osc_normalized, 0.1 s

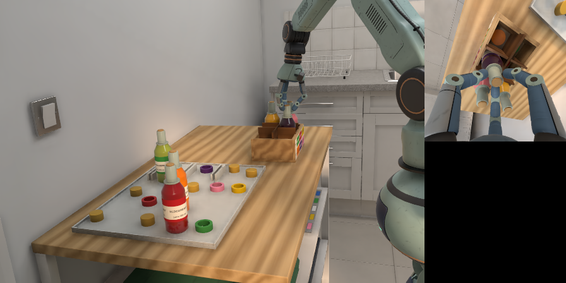R 385 -411 170, 13 6 -99, 99 -2 13, 30, tips 0 -23 146, 21 12 147, -19 11 146. Base. Camera 127 1021 478, 34 -90 -28, -94 -34 -8

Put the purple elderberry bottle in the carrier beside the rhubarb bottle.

[0.028, 0.099, 0.060, 0.000, 0.000, 0.000, 0.48, 0.000, -0.020, 0.000, 0.009, 0.005, 0.000, -0.014, 0.013, 0.000, 0.000, 0.000, 0.000]
